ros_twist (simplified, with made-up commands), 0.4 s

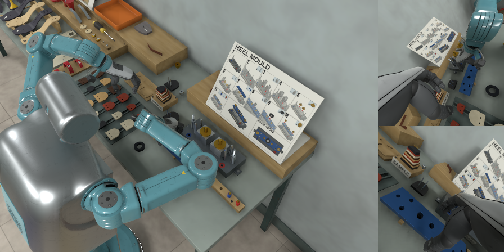R 496 -23 57, 0 0 -100, 100 -1 0, 80, tips 15 -1 124, 24 94 126, 7 94 125. L 441 165 223, 0 0 -100, -87 50 0, 44, tips 15 -17 124, 24 -76 125, 7 -76 125. Base. Camera 2 -719 1176, 41 48 -78, 75 -66 -1

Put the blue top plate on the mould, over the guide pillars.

right_twist: {linear: {x: -0.002, y: 0.002, z: -0.042}, angular: {x: 0.00, y: 0.00, z: 0.00}}
right_gripper: {position: 0.054}
right_thumb: {thumb_x: 0.000, thumb_y: 0.036, thumb_z: 0.000}
right_index: {index_x: 0.000, index_y: -0.035, index_z: 0.000}
right_middle: {middle_x: 0.000, middle_y: -0.038, middle_z: 0.000}
left_twist: {linear: {x: 0.000, y: 0.000, z: 0.000}, angular: {x: 0.00, y: 0.00, z: 0.00}}
left_gripper: {position: 0.044}
left_thumb: {thumb_x: 0.000, thumb_y: 0.000, thumb_z: 0.000}
left_index: {index_x: 0.000, index_y: 0.000, index_z: 0.000}
left_middle: {middle_x: 0.000, middle_y: 0.000, middle_z: 0.000}
cmd_vel: {linear: {x: 0.000, y: 0.000}, angular: {z: 0.000}}
